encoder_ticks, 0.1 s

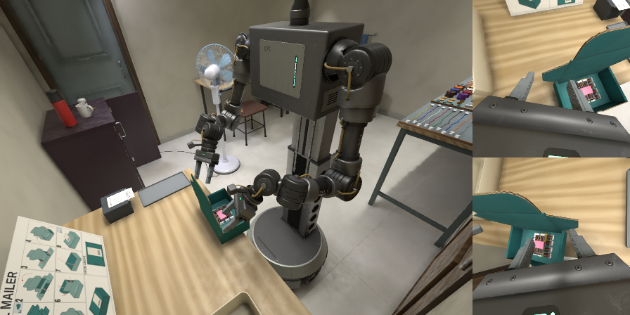R joints 10 15 -24 116 -57 -68 78, 472 -91 975, 54 32 -77, 28 -94 -19, 68. L joints 3 9 -5 115 -53 -63 35, 504 158 979, 63 -31 -72, -50 -86 -7, 66. Torso joints 929. Base. Camera 690 582 1584, -41 -69 -60, -83 56 -8
2158,2217,1772,3366,1398,1278,2936,68,2078,2150,1996,3356,1441,1336,2445,66,929,0,0,2048

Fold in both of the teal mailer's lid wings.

2128,2262,1795,3385,1505,1353,2765,68,2086,2133,1990,3272,1517,1414,2377,65,929,0,0,2048
